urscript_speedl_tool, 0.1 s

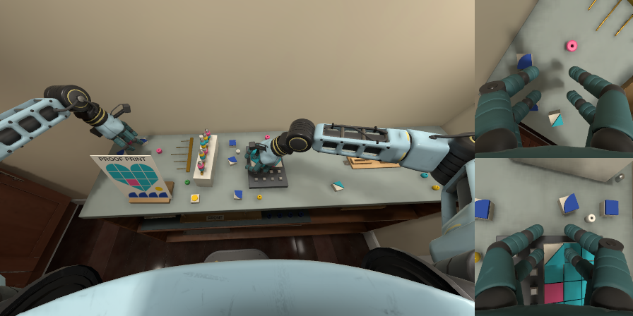R 55 512 323, -51 85 16, -4 -21 98, 25, tips 19 -20 131, 19 21 131, -19 21 132, -19 -21 131. L -398 482 400, 19 97 16, 65 0 -76, 36, tips 19 26 131, 19 -26 131, -19 -26 131, -19 26 131. Base. Head -3 56. Camera 572, 0 83 55, 100 0 0

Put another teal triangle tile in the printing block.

speedl(in_tool([0.000, 0.000, 0.000, 0.00, 0.00, 0.00]), a=5) # right
rq_move(198) # right
set_thumb([0.000, 0.000, 0.000]) # right
set_index([0.000, 0.000, 0.000]) # right
set_middle([0.000, 0.000, 0.000]) # right
set_ring([0.000, 0.000, 0.000]) # right
speedl(in_tool([0.000, 0.000, 0.000, 0.00, 0.00, 0.00]), a=5) # left
rq_move(173) # left
set_thumb([0.000, 0.000, 0.000]) # left
set_index([0.000, 0.000, 0.000]) # left
set_middle([0.000, 0.000, 0.000]) # left
set_ring([0.000, 0.000, 0.000]) # left
set_base([0.000, 0.000, 0.00])
set_head([0.00, 0.00])
